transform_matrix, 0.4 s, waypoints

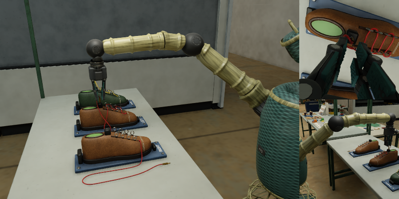R 942 -228 1011, 0 0 -100, -98 -22 0, 18. Camera 767 969 1426, -6 -94 -35, -100 7 -1
matrix: 0.217 -0.976 0.001 0.942 -0.976 -0.217 -0.004 -0.228 0.004 0.000 -1.000 1.011; gripper: 0.018

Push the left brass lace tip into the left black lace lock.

matrix: 0.216 -0.976 0.002 0.942 -0.976 -0.216 -0.004 -0.225 0.004 -0.001 -1.000 1.011
